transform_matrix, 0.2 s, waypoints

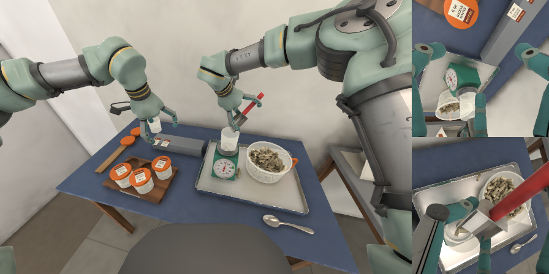R 610 -139 1075, 35 -52 -78, -85 -53 -3, 89, tips 0 -11 147, 68 41 144, -54 42 145. L 516 172 1069, 26 -6 -96, 69 71 14, 97, tips 0 56 147, 49 -28 147, -49 -28 147. Base. Head 0 40. Camera 112 1 1368, 76 0 -65, 0 -100 0
right matrix: 0.400 -0.846 0.352 0.610 -0.671 -0.532 -0.516 -0.139 0.624 -0.030 -0.781 1.075; gripper: 0.089; thumb: 0.000 -0.011 0.147; index: 0.068 0.041 0.144; middle: -0.054 0.042 0.145
left matrix: -0.678 0.688 0.260 0.516 0.699 0.712 -0.060 0.172 -0.226 0.141 -0.964 1.069; gripper: 0.097; thumb: 0.000 0.056 0.147; index: 0.049 -0.028 0.147; middle: -0.049 -0.028 0.147
base: 0.000 0.000 0.000
head: 0.000 0.699

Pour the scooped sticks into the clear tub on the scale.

right gripper: 0.074; thumb: 0.000 0.012 0.133; index: 0.066 0.031 0.146; middle: -0.048 0.021 0.147
left matrix: -0.677 0.688 0.260 0.516 0.700 0.712 -0.060 0.172 -0.226 0.142 -0.964 1.069; thumb: 0.000 0.057 0.147
head: 0.001 0.699
